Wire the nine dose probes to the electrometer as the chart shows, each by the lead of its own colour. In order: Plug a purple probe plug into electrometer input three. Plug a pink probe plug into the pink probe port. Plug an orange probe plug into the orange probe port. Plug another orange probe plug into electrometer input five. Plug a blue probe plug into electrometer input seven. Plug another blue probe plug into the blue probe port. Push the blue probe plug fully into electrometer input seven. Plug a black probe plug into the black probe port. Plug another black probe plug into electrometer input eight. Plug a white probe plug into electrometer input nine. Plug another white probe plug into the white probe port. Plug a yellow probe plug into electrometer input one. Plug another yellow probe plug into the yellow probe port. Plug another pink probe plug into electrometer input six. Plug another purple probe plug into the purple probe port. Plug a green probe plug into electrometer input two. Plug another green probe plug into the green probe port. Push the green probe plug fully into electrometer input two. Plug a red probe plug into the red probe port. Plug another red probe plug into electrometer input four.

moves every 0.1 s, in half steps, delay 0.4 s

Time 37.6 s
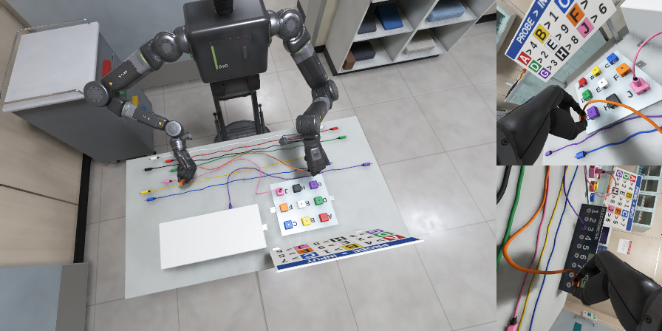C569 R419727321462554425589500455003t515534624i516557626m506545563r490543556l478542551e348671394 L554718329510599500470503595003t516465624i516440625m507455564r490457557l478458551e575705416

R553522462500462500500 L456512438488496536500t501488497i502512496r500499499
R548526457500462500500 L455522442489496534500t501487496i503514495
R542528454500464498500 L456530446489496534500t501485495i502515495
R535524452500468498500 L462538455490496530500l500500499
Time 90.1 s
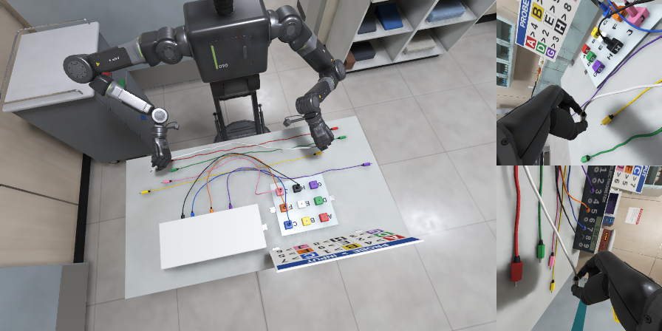C569 R387725336441554440572500430003t515535624i516561625m507545563r490542556l478541551e339651408 L570724359536593507473503596004t515467624i516442625m507455564r490457557l479459552e586704443

R526512442500462500500 L484492419488498536500t501486495i502513495
R526516442500462498500 L482496419489498534500t501485495i502515494l500499500
R526518442500460498500 L480498420487496534500t502484495i503516494r500499500
R526518446500462500500 L477502426489496532500
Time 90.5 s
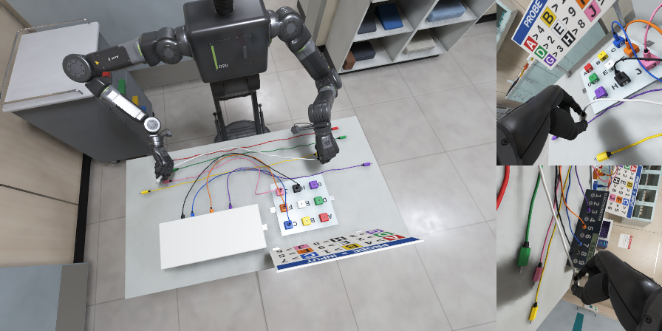C569 R393725326458554427587500450002t516536624i516560625m507545562r490542556l478542551e340651407 L567721344513599501470503595003t515467624i516442625m507455564r490457557l479459552e581707431

R520520451500468500500 L477504434490496530500
R517522450500470500500 L475510435490496529500
R513526446502468500500 L469520432490496530500
R514526444500466500500t500512496i502487496 L467530434490496530500
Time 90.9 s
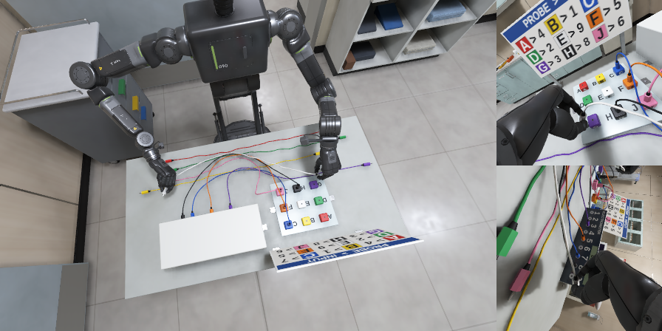C569 R400729311483554418598500480002t516536623i516560625m507545562r490543556l478542551e341659404 L561719324484598492467502594003t515466624i516443625m507455563r490457556l478458551e574708420

R515522446500470500500t500510497i502489496 L468540448490498529500
R516516454500478500500t499505499i501494498 L474542466492498521500
R511508466 L487536485
R508504479i501495499m500500501l500499501 L495522497t501486495i502513495
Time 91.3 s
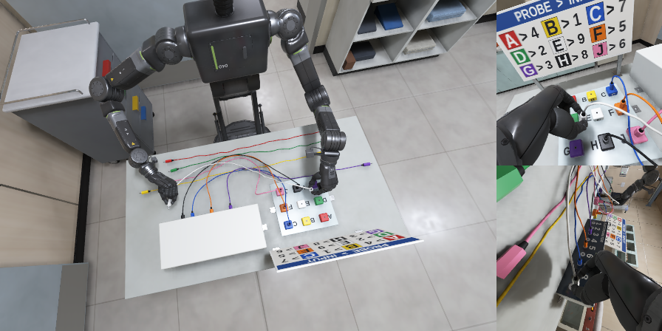C569 R404734299503555416600500504002t516536623i516560625m507545562r490543556l478542551e348679402 L554721309462591485464501593003t516466624i517443625m507455563r490457556l478458551e566708411

R504498493t500506498 L500508502t500491497i500508497r500500499
Rr500500501 Lt500493498i500506498
Lr499500500
Lm500500501r500500501l501501500
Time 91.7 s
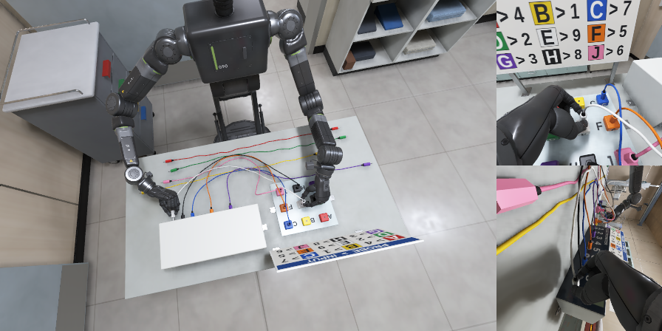C569 R407738289517554418598500520003t515535624i516560625m507545562r490543556l478542551e357689393 L548729300449584480463500593003t516466624i517443625m507455563r490457556l478458551e560710408

hold
Ri501493498m500500501l501500500
R501496504 L501496506
R501496506
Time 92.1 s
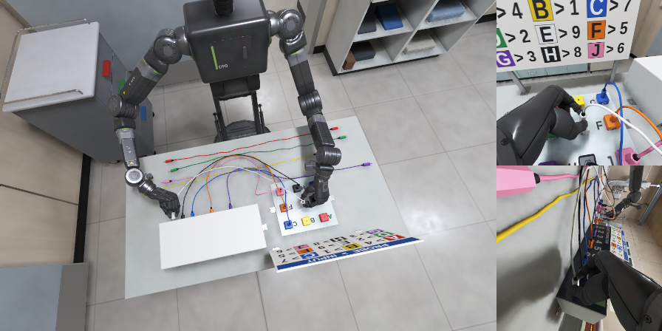C569 R407739288517554418598500520003t515535624i516561625m507545563r490543557l478541552e358690392 L548731300449584480463500593003t516467624i516442625m507455563r490457556l478458551e559710409

L503496505
R502496502
hold
Rt501506499 Li501507498
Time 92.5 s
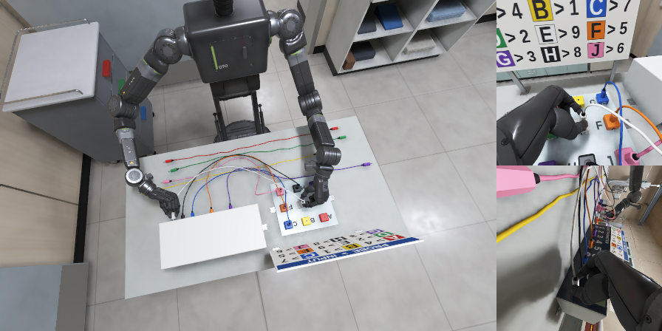C569 R407739288517554418598500520003t515535624i516561625m507545564r490543557l478541552e358690392 L547731300449584480463500593003t516467624i516442625m507455564r490457557l478459551e559710409

R502496500t501508498i501492497m500500499r500500499 L502500502t500491497i501509497
R503496496i501491497 L504504503t500490497m500500499r500500499
R504498493 L504508501
R504498493l500501499 L502508500
R504498493i501492498 L502508502l500499500
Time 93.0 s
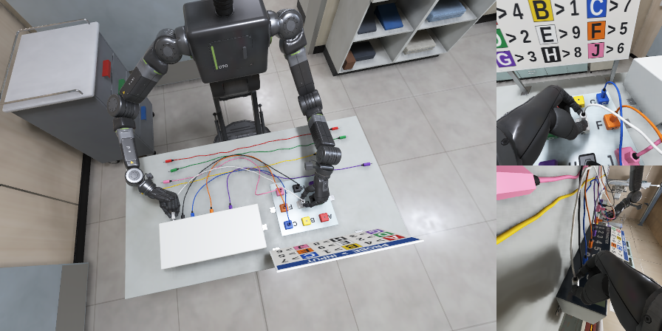C569 R407739288516554418598500520003t515535624i516560625m507545564r490543557l478541552e358689393 L548731300449584480463500593003t516467624i516442625m507455564r490457557l478459551e559710409

R504496493 L501510504
R503496495
Rt500509497 Lt501490497i502510497
Rt500511496i502489496 L502502502t501488496i502512496
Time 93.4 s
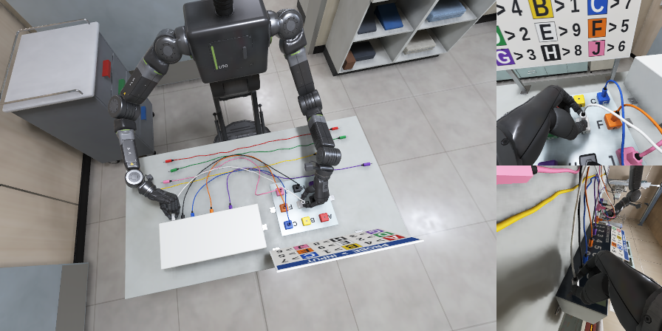C569 R407739286517554418598500520002t515535624i516560625m507545563r490543556l478542551e359690391 L548733300449584480463500593003t515466624i516442625m507455563r490457556l478459551e559711409

Rt500513496i502487496 Lt501485495i502514495
Rt501516495i503484494 Lt502482494i503516494
R502496492t501518493i503482493 L502508502t502480493i504519492
R504494482t501520492i503481492 L501518504t502479492i504520491
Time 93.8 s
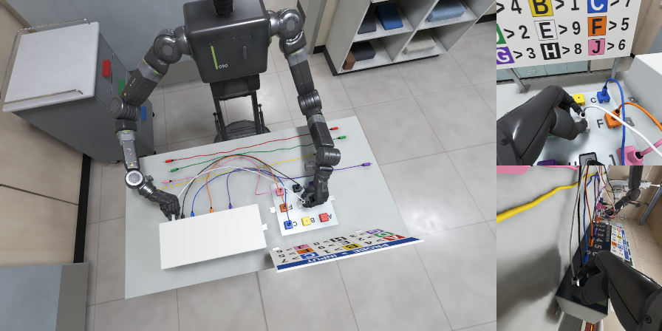C569 R408739285517555418598500520002t516535624i516560625m507545563r490543556l478542551e360690390 L548733300449584480463500593003t515466624i516442625m507455563r490457556l478458551e559711409

R504494480 L501520504
Rt500519493 Li497520491
Lt504481493
Lt507481493i491519491
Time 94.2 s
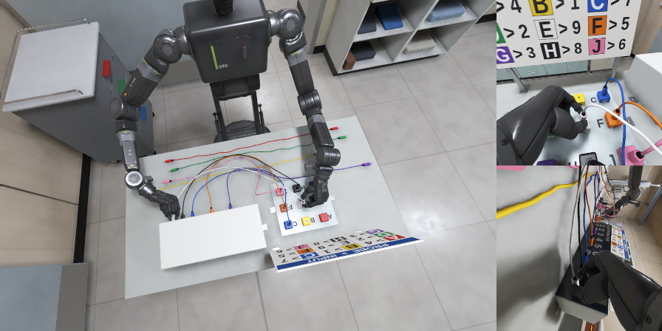C569 R408738284517555418598500520001t516536624i516559625m507545563r490543556l478542551e360690390 L548734300449584479463500593002t516465624i520443625m507455563r490457556l478458551e559711409

Lt510482494i491519491
R502498490t500526489i505476489 Lt512482493i493520490
R503498486t502536480i507466480 Lt514481493i499520491
R502496482t502537480i507465480 Li501518492
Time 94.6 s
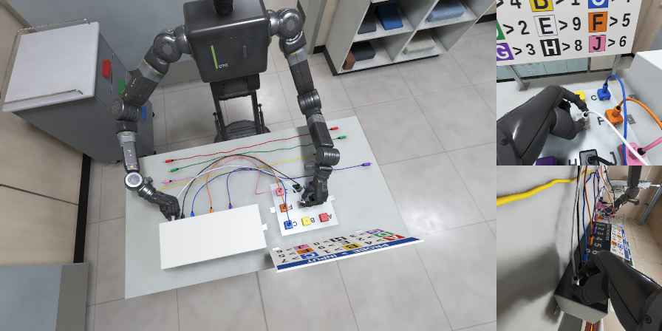C569 R408738283517555418598500520001t517536624i516559624m507545563r490543556l478542551e362690388 L548736301449584480463500593000t511462622i529447624m507455563r490457556l478458551e559712410

R503494476 Lt507478492i503517493
R503496474i507465479
R503496476t504537479i507465480
R504496472 Lt502480492i503519492
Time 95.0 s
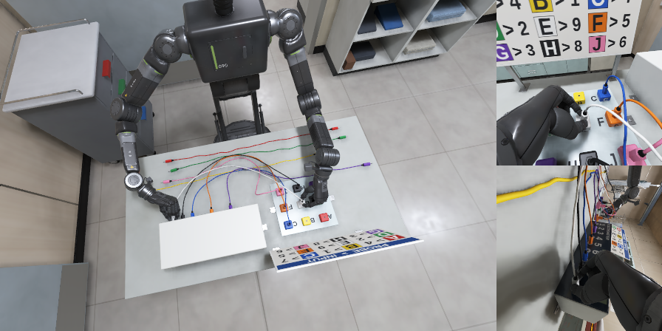C569 R408738283517555418598500520000t517537624i516559624m507545563r490543556l478542551e362690388 L548736301450584479463501593002t518466624i516443625m507455563r490457556l478458551e559711410

R505496468
R505496468
hold
hold
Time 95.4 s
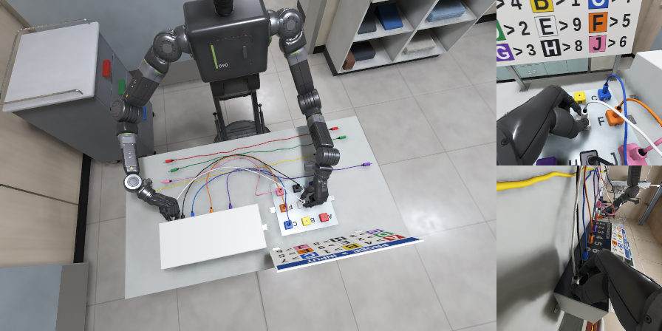C569 R408738281517555418598500520000t518538623i516559624m507545563r490543556l478542551e363690386 L548736301450584479463501593001t519464624i516442625m507455563r490457556l478458551e559712410

R504498493t500525489i504475489 L496500497t501488496i502514496
R504502509t500506498i501494498 L495492495t500497499i500503499
R506502511t500499500i500501500 L495482497t500501500i500499500
R506502509i499502500 L498472502t501501500i500499500
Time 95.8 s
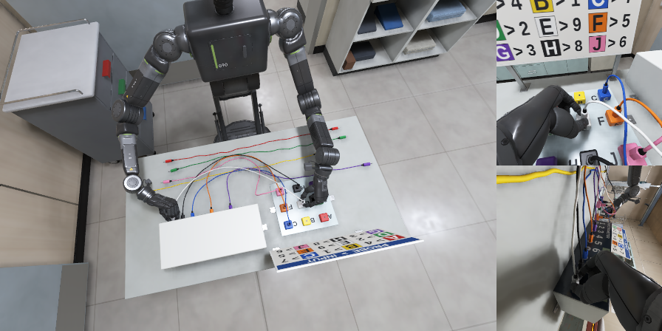C569 R408738281517556419598500521000t519538623i516559624m507545563r490543556l478542551e364690385 L548736301450584479463501593001t519464624i516441625m507455563r490457556l478458551e559711410

Rt501500499i500503500 L502468502t501502500i500498500
Rt501500499i500503500 L501470504t501502500i500498500
Rt501495499i500505500m500500502r500499502l500499501 L502480502t500503499i499497499
Rt499494500i499503500m500500506r500500504l501497503 Lt500502500
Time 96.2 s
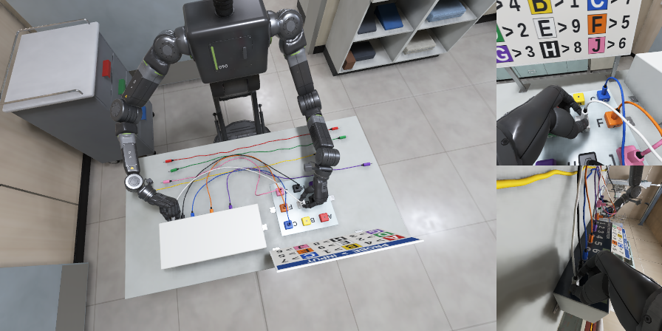C569 R408738281516554418598500520003t518534624i516560625m507545563r490543556l478542551e362690387 L548734300450584480463500593004t518466624i515440626m507455563r490457556l478458551e559711410

Rt497494501i499502501r500499505l501498506 Lt499501500i500499500m500500502r500501502l500501501
Rt497497501i499503501m500500505r500499503l501499504 Lt496499500i500502500m499502512r500503510l501503509
Rt498500501i499503501r500497504l500500502 Lt496496500i500504500
Rt499501500m499500502r500498503l500500502 Li500505500
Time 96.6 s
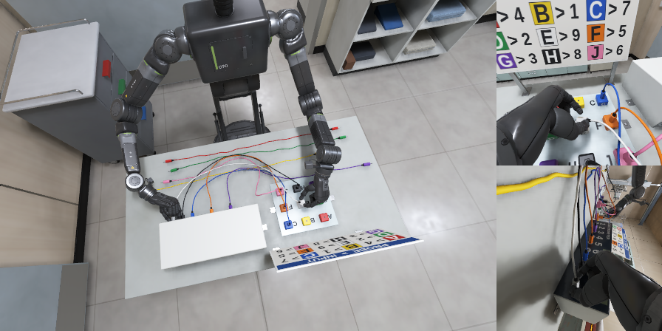C569 R409738282517554418598500520007t518532624i516563625m507545563r490543556l478542551e362691388 L547729300450584480463500593007t519468624i515438626m507455563r490457556l478458551e560710409

Rm499500502r500498503 Lt499497500i500504500l500500502
Ri499502500r500500502 Lt500497500i500505500
Rm500500502r500500502l500500502 Lt500497500i500505500
Ri499502500m500500502 Lt500497500i500505500
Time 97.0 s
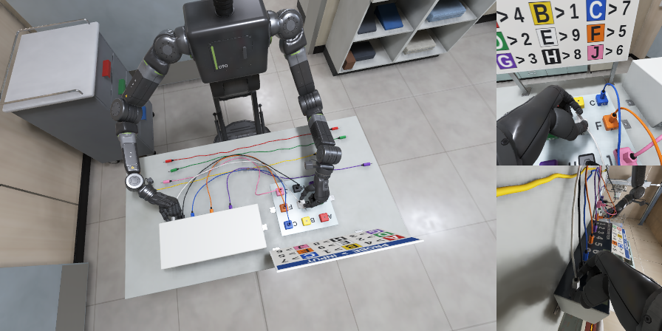C569 R408738282517554418598500520013t515527625i515565625m507544570r490540562l478540556e362691388 L547729300449584480463500593004t515467624i515439625m506457573r490460565l479461559e560710409

Lt500496500i501505500
Ri500502500m500500502 Lt500496500i500505499
Rl501499501 Lt500496500
Lt500496500i500502500
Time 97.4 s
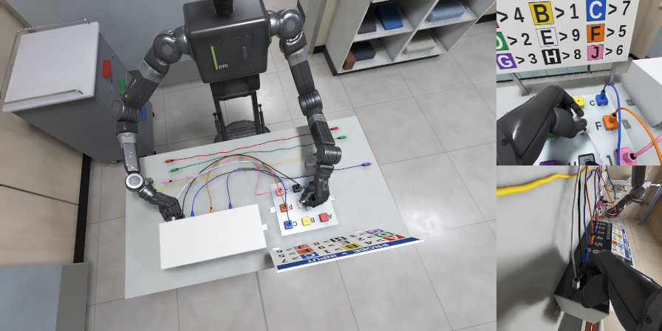C569 R408738282517554418598500520013t515527624i515566625m506544572r490540565l478540558e362691388 L547729300449584480463500593000t515463624i516444626m506457575r490460566l479461560e560710409

Rm500500501 L502502502t501497499i501504499m500500499r500500499l500500499
Ri499503501 L502508502t501496498i501506498m501500497r500500498l500500498
L504514503i501507498r500500497l501500497
L504518503m500500497r500500497
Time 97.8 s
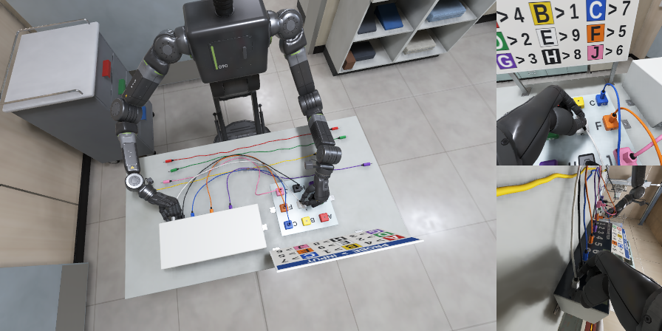C569 R408738282517554418598500520013t515527624i515566625m506544574r490540566l479539559e362690388 L547729300449584480463500593000t515460625i517448625m506457575r490460566l479461560e560710409

L503518505t500495499m500500497l501499498
L503518505r500499498l500499498
Ri500502500 L504518503m500499498
L504518503i501504499
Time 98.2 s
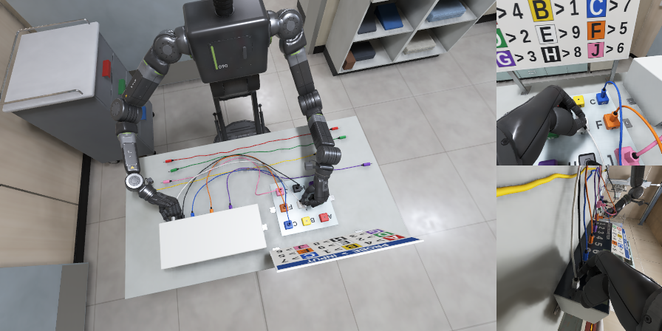C569 R408738282517554418598500520013t515527624i515567626m506544574r490540566l479539560e362690388 L548731300449584480463500593000t515460624i517449625m506457572r490460564l479461558e559711409

L504522503t501495498i501502499
Ri500502500 L503528505t501493498i501503499m500500501
L501528504i500502499r500500501l500500501
Ri500501500 Lt500489498i500503499
